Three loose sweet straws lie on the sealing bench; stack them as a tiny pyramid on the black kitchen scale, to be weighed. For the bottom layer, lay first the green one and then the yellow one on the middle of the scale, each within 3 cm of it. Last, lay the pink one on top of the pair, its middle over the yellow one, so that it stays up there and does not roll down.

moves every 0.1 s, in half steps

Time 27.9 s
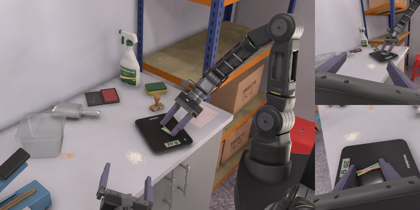C534 R517706519437567461448500585067e610597519 L486671424501507600593536497110e561637334

hold
hold
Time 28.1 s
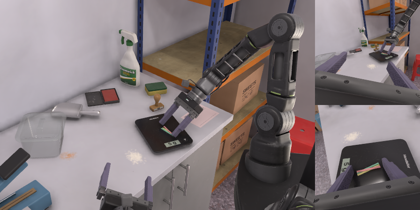C534 R517706520437567461448500585079e610597519 L486671424501507600593536497110e561637334

hold
hold
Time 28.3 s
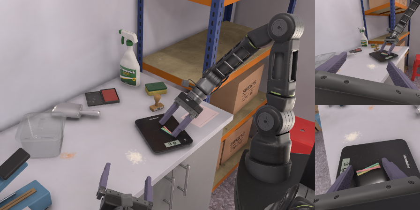C534 R517706520437567461448500585079e610597519 L486671424501507600593536497110e561637334

hold
R503488500
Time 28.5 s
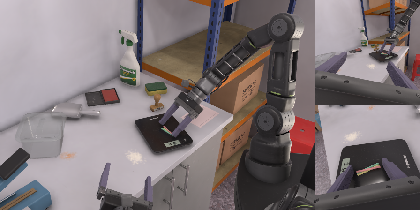C534 R517706520437567461448500585079e610597519 L486671424501507600593536497110e561637334

R504476501
R510456504
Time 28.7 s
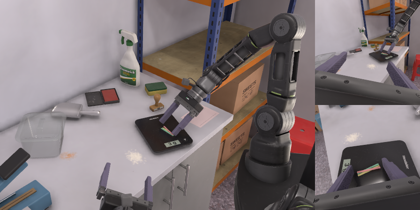C534 R518704520437567461448500585079e611597517 L486671424501507600593536497110e561637334

R517438508
R526428514e535488445
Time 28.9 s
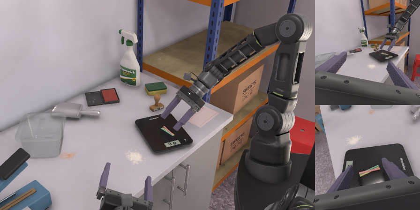C534 R519697521437567461448500585079e615595512 L486671424501507600593536497110e561637334

R533428518e531490443
R530440518e524496456
